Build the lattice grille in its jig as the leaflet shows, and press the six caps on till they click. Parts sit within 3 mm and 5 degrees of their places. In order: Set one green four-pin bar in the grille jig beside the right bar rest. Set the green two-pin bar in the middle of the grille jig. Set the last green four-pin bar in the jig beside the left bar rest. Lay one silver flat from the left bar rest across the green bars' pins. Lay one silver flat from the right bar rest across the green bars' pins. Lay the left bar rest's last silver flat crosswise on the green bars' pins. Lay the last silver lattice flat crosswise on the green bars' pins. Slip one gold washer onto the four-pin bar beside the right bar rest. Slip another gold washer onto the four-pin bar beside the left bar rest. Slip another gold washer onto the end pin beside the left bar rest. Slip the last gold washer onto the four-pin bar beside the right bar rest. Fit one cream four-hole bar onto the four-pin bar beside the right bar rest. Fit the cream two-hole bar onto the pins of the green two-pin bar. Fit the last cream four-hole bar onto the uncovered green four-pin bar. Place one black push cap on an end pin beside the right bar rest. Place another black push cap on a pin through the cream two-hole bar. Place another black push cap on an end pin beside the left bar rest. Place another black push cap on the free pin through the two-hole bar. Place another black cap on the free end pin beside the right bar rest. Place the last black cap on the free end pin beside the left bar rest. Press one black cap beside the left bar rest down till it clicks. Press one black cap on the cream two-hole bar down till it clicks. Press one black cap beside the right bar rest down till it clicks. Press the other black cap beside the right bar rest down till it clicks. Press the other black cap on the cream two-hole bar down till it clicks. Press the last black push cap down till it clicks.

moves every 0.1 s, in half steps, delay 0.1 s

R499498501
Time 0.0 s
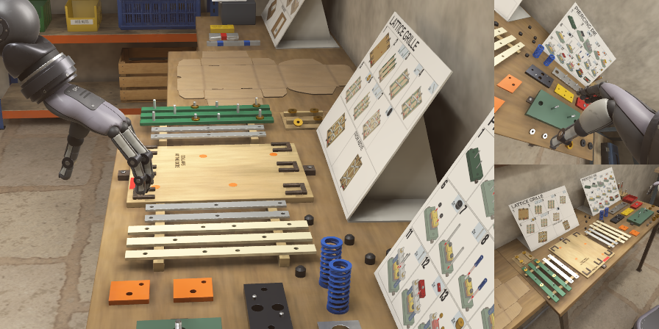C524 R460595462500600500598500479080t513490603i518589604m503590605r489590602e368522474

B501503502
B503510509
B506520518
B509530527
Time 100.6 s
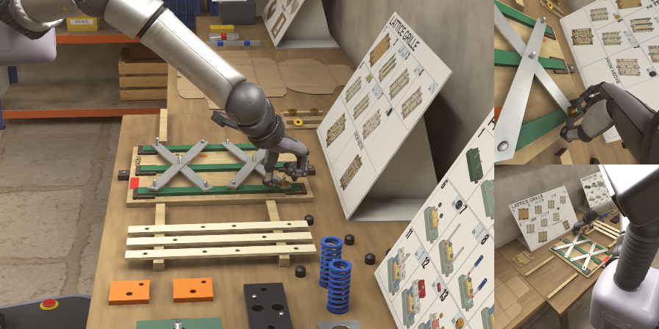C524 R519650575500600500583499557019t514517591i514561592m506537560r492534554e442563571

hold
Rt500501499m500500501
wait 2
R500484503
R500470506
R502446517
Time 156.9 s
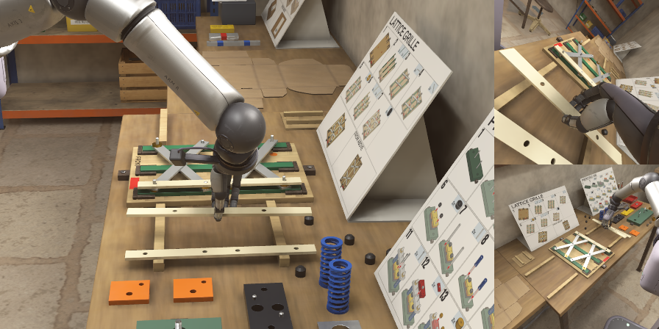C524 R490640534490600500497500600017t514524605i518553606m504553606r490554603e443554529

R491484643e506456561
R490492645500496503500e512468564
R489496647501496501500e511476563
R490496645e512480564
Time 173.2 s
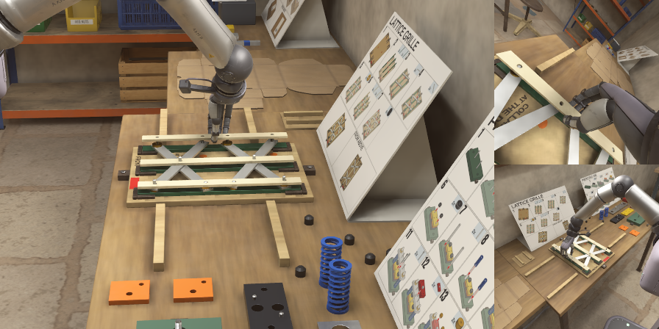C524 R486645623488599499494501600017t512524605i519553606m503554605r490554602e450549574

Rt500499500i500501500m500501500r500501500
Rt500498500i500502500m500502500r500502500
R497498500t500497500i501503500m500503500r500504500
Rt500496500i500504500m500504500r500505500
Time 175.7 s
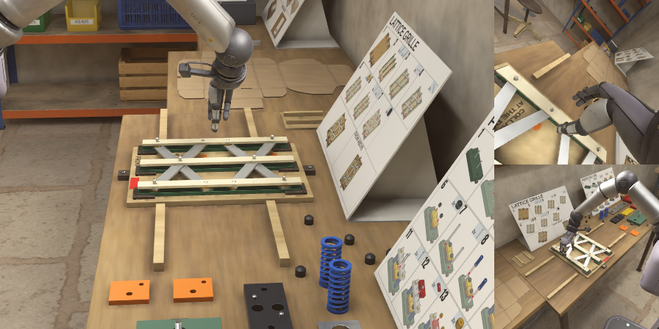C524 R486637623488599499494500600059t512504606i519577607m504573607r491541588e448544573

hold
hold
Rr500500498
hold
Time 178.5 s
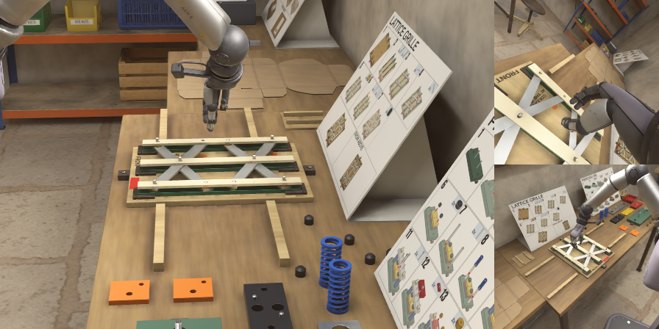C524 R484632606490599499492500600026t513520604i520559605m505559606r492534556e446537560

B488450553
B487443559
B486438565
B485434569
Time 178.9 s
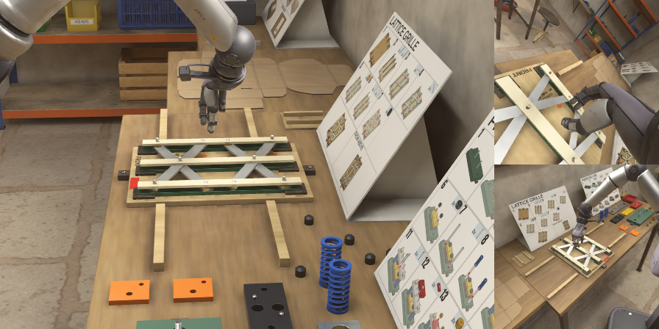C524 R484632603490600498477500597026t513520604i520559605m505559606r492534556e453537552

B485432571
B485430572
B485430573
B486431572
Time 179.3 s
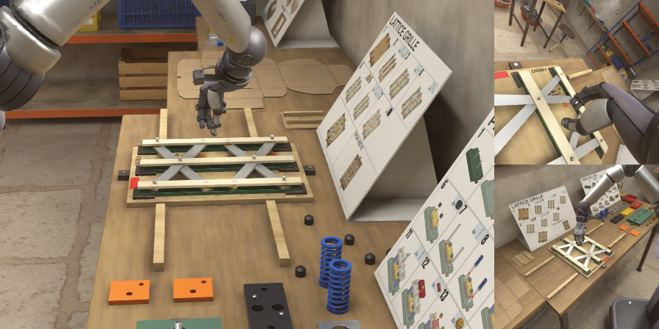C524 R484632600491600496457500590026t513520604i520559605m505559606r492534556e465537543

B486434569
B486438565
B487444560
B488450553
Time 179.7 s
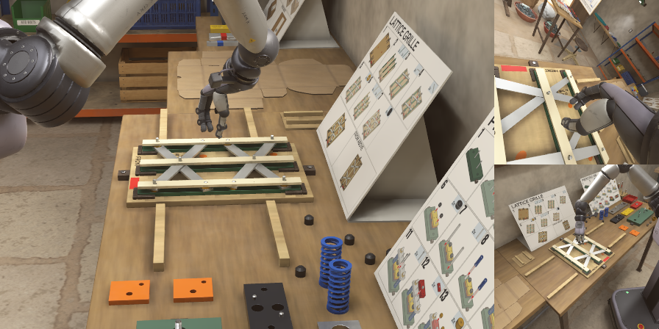C524 R486632597492600494440500580026t513520604i520559605m505559606r492534556e478537538

B490456545
B491464537
B493473529
B495482520
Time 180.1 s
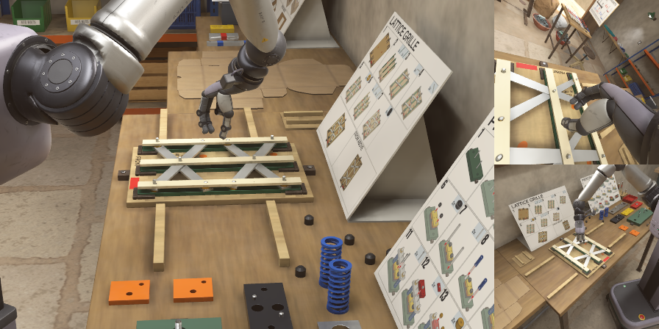C524 R487632595493599493430500571026t513520604i520559605m505559606r492534556e487537535

B498491510
hold
hold
hold
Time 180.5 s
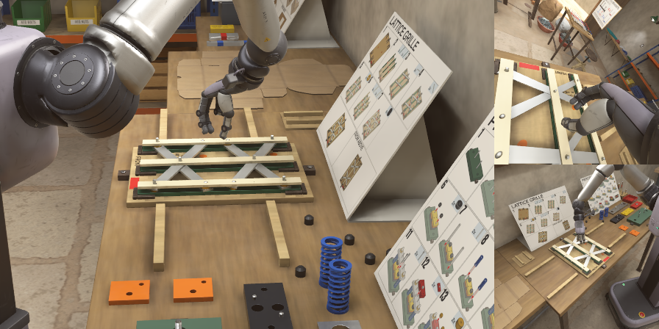C524 R487632595493599493428500570026t513520604i520559605m505559606r492534556e490537535

hold
R508498488
R518498476501502499500
R538498453503506497500
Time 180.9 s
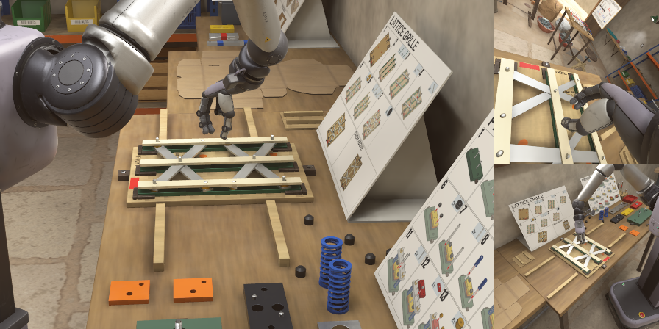C524 R488632594493599493428500570026t513520604i520559605m505559606r492534556e490537535

R559498431504510496500
R574498412504512496500
R583498401503512495500e533488425
R587498396503512495500e528490424
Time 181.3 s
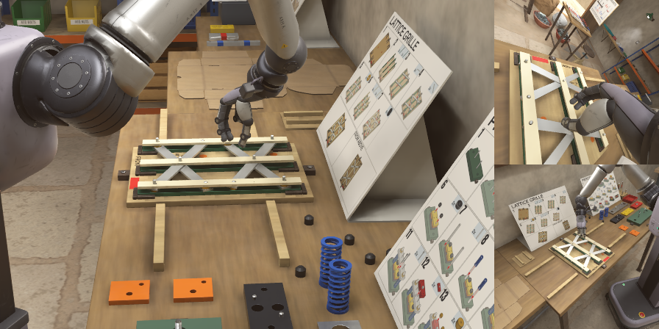C524 R498632583495600496432499573026t513520604i520559605m505559606r492534556e495536526

R588498397503512495500e524492425
R587498396503512495500e523496426
R588502397502512496500
R585512400502512496500
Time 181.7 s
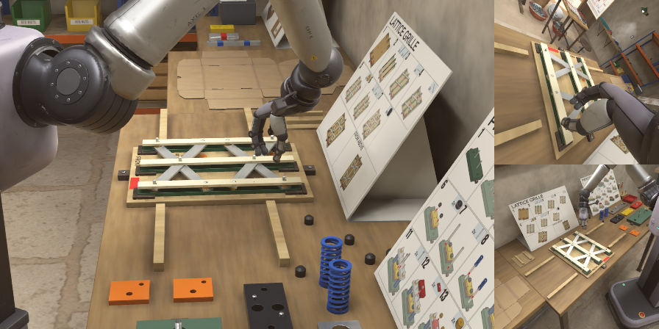C524 R513632566497600498438499578026t513520604i520559605m505559606r492534556e499534513

R579526408502512496500
R559548428502510496500
R540566451
R520564474500504497500
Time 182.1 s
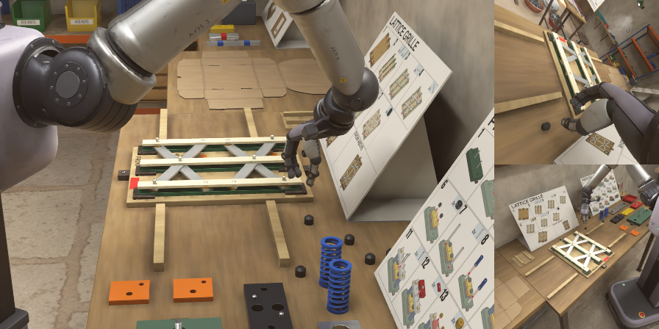C524 R525637551499600500443499582026t513520604i520559605m505559606r492534556e504537503

R509548489
R503526497
hold
hold
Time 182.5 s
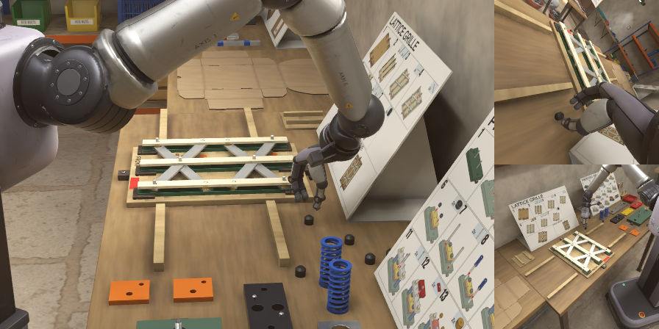C524 R527645549500600500444500583026t513520604i520559605m505559606r492534556e509543501

hold
R497498500
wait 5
R499500501
hold
R500500503
hold
R499498501
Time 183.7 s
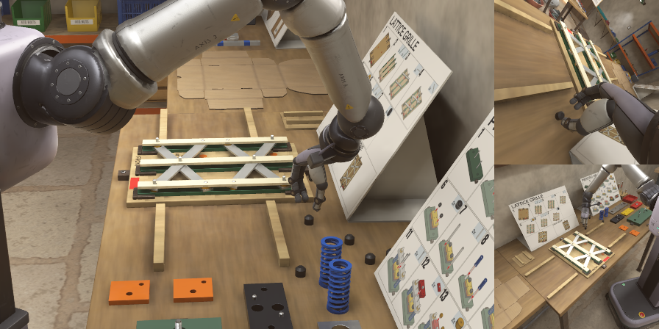C524 R527646549500600500444500583026t513520604i520559605m505559606r492534556e509544501

hold
hold
R500516497
R503532497e514524509
R503542497
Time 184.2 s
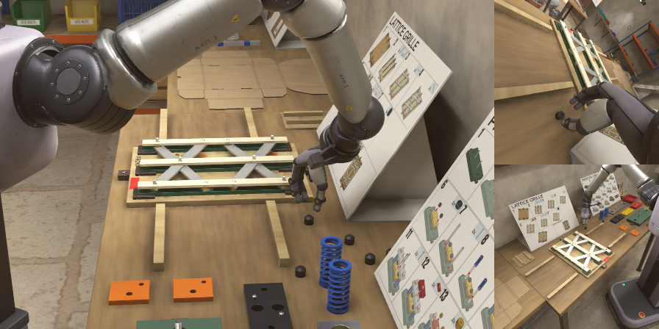C524 R527647549500600500444500583026t513520604i520559605m505559606r492534556e509544501

R501538499
R499524499
R497512500
hold
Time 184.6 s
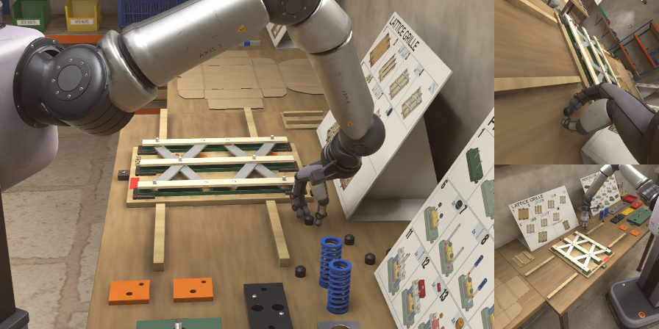C524 R528653549500600500444500583026t513520604i520559605m505559606r492534556e512549502

Rt500504500i500497500m500495499
Ri500496500m500494499
Rt500504500i500496500
Rt500504500i500496500m500495500
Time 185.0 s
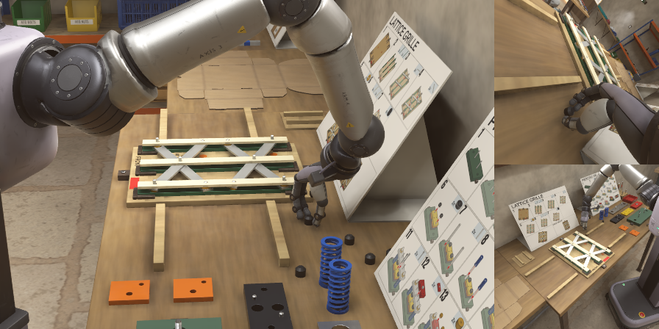C524 R528653549500600500444500583019t513523604i520556605m505554605r492534556e512549502

Ri500496500m500496500
Rt500503500i500496500m500496500
Rt500504500i500495500m500496500
Ri500495500m500496500
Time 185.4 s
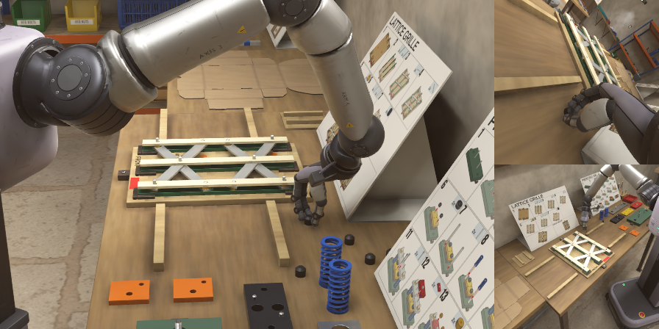C524 R528653549500600500444500583012t513526604i520552605m505550605r492534556e512549502

Rt500499500i500500499m500497500
Rt500504499i499498499m500499499r500500499
Rt501508498i499498499m500499499r500500497
Rt500506498i500499500m500500499
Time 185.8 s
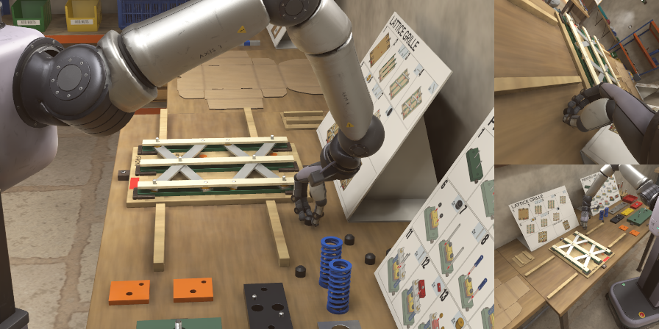C524 R528653549500600500444500583010t513526605i520551605m505548605r492534555e512549502

Ri500497499m500499499
Rt500504499m500498499r500500498
hold
hold
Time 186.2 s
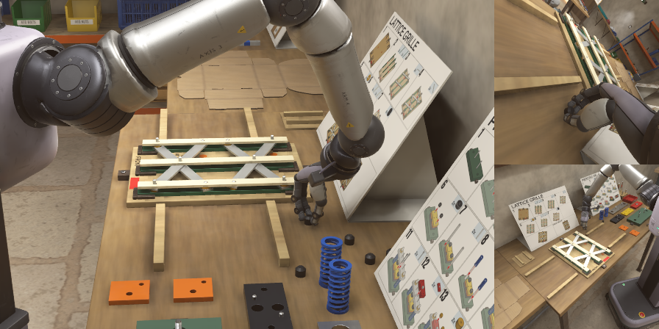C524 R528653549500600500444500583010t513527604i520551605m505549605r492534552e512549502

R497486500r500501498
R499470501t501505499
R495440507
R492418518500504500500
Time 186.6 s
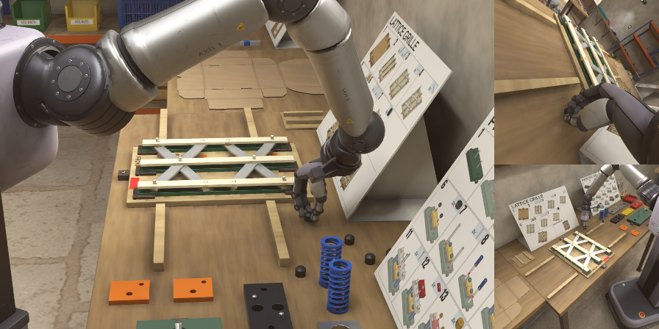C524 R528650549500600500444500583010t513527604i520551605m505548605r492535550e511548502

R483410544500512500500m500498499
R472418571500522500500t500506498
R463444600500530500500
R458472612500532500500e473478557
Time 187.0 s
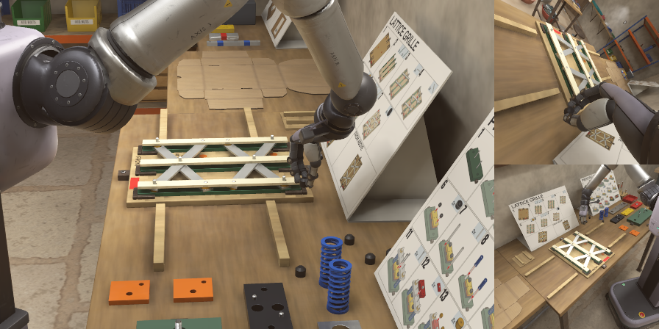C524 R525637557500600500450500587009t513527604i520551605m505548605r492535550e505539503

R460506603500530500500r500500499
R470528580500524500500i499496499m500497499
R480536550t501506499
R492534524
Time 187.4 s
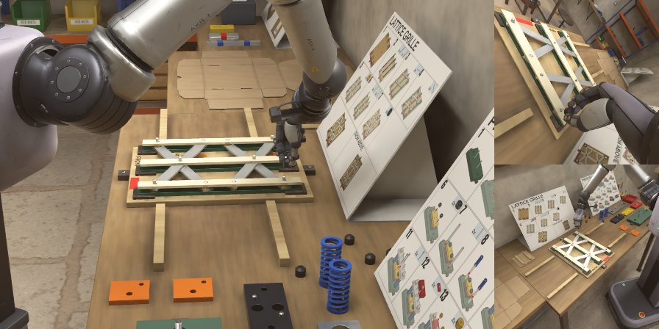C524 R519637573500600499465500594009t513528604i520551605m505548605r492535549e502537512

R495522507
hold
hold
hold
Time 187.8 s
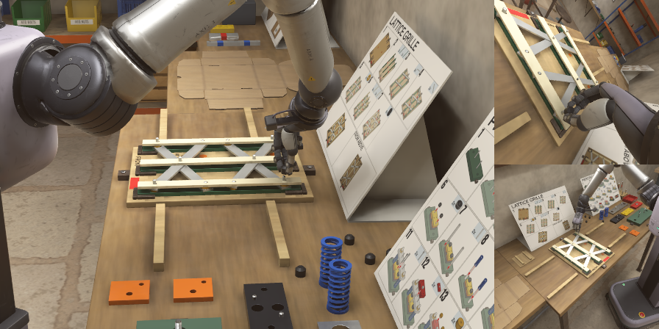C524 R519641575500600500466500594009t513527605i520551605m505548605r492535549e504540514

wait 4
R497504500
R496510501
R496516501
R497516503
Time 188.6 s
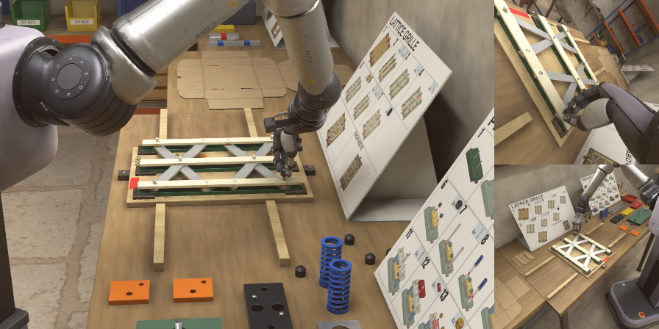C524 R519642575500600500466500594009t513527605i520551605m505548605r492535549e505541514

hold
hold
hold
hold
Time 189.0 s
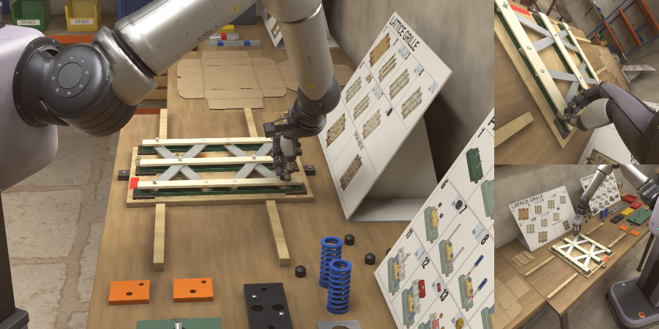C524 R519644575500600500466500594009t513527605i520551605m505548605r492535549e506542514

Rt500505499i500497500m500499500
Rt500502500i500499500
Rt500499500i500501500m500501500
Rt500498500i500502500m500502500
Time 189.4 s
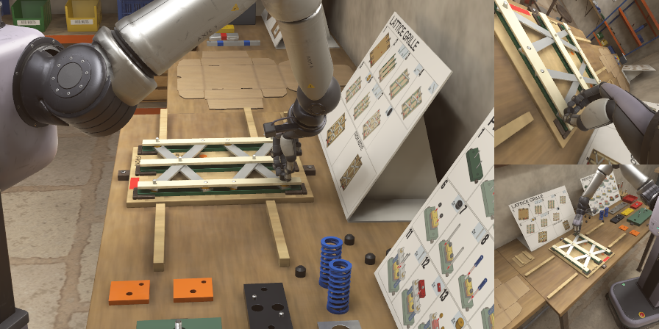C524 R519644575500600500466500594010t513527605i520551606m505548605r492535549e506542514

Rt500497500i500504500m500503500
Rt500496500i500504500m500504500
Rt500495500i500505500m500507500r500499503
Rm500506500r500499504
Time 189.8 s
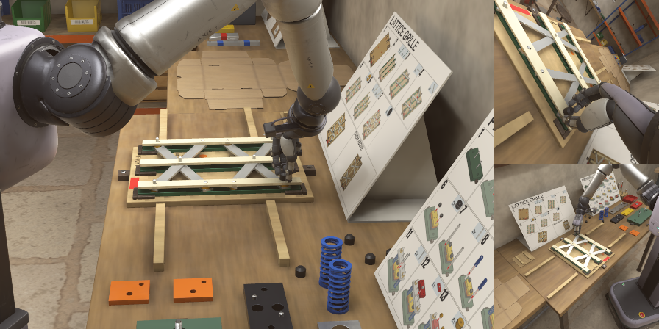C524 R519644575500600500466500594018t513523605i520555606m505552605r492535549e506542514

Rr500499505
Rm500502500
Rr500500502
Rr500500501
hold
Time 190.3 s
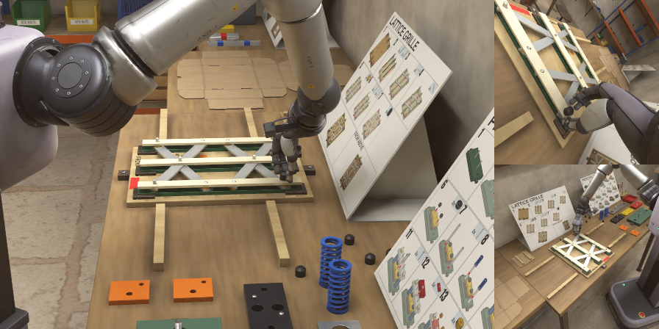C524 R519644575500600500466500594025t513520605i520558606m505558605r492534555e506542514

hold
R499488499
R500474497
R503456489
R510446475i500501500m500501500
R527452446
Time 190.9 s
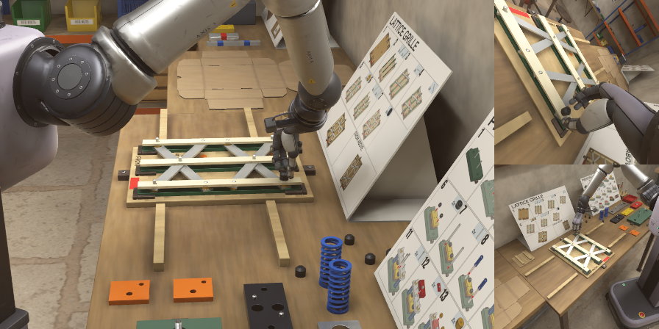C524 R519641574500600500466500594025t513520605i520558606m505558605r492534555e504540514

R546464419
R558482397e500488443
R563492387e503496444
R563498385e506502447
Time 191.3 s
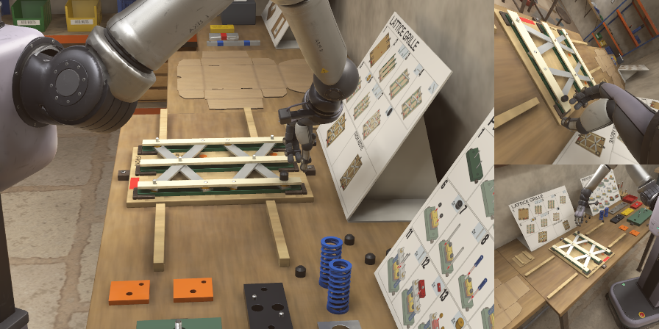C524 R525634563500600500466500594026t513520605i520559606m505559605r492534555e502536506

R563500385e508506449
R562506386e510510467
R558516394e515518487
R544538417e521528503
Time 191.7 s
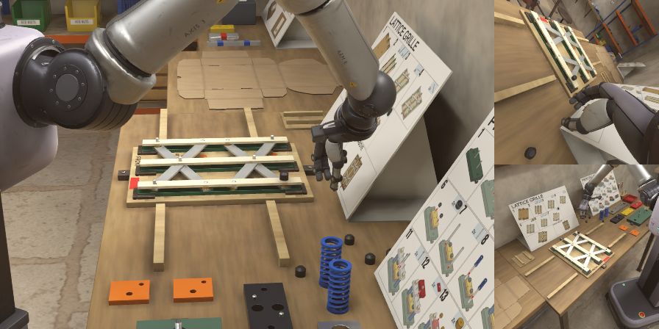C524 R536635544500600501466499594026t513520605i520559606m505559605r492534555e504537497

R530556444e530540503
R516556470
R506544486
R502524496
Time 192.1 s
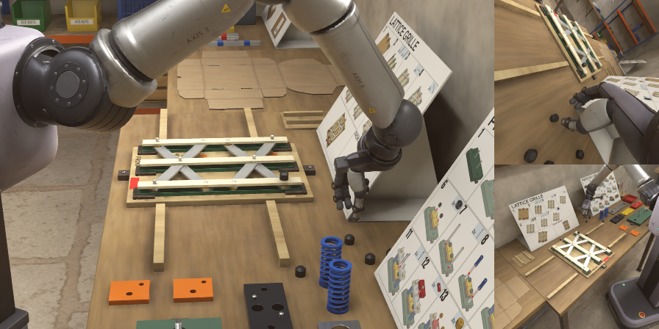C524 R542642532500600500466500594026t513520605i520559606m505559605r492534555e508542497

hold
hold
hold
R499498501500502500500
hold
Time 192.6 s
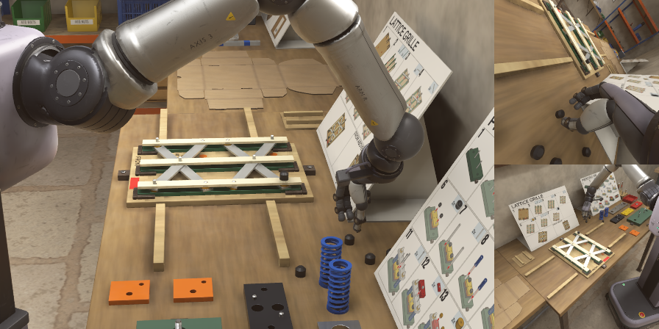C524 R543645532500600500466500594026t513520605i520559606m505559605r492534555e509544497

hold
R496516501
R496532501
R496542501
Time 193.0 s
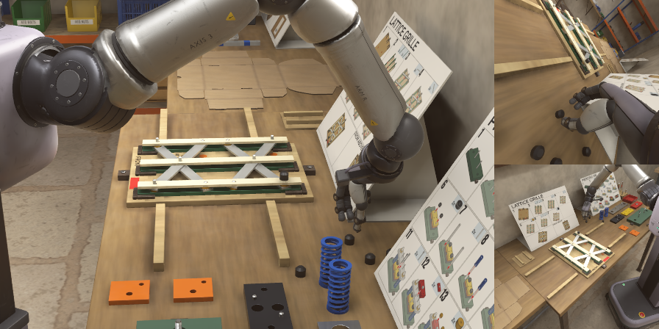C524 R543646532500600500467500594026t513520605i520559606m505559605r492534555e509544496

R499540499
R497526500
hold
hold
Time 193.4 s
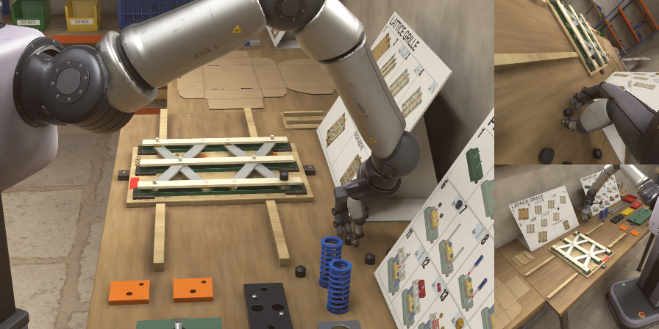C524 R543652532500600500467500594026t513520605i520559606m505559605r492534555e512549496

Rt500506500i500494500m500496500
Ri500493500m500495500
Rt500506500i499493500m500495500
Rt500506500i499493500m500495500
